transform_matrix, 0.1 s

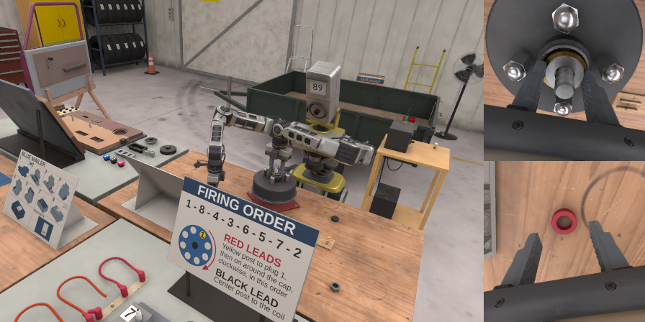R 483 -299 51, 0 0 -100, -87 -49 0, 55. L 303 -86 168, 0 0 -100, 1 100 0, 41. Base. Camera 1434 422 865, -75 -46 -47, -55 83 6
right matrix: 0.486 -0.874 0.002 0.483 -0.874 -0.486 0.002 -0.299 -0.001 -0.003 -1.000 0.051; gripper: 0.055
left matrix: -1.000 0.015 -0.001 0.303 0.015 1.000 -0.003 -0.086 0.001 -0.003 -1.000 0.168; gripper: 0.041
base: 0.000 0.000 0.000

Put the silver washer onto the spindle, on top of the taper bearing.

right matrix: 0.486 -0.874 0.002 0.483 -0.874 -0.486 0.002 -0.300 -0.001 -0.003 -1.000 0.051
left matrix: -1.000 0.015 -0.001 0.303 0.015 1.000 -0.003 -0.086 0.001 -0.003 -1.000 0.167; gripper: 0.056
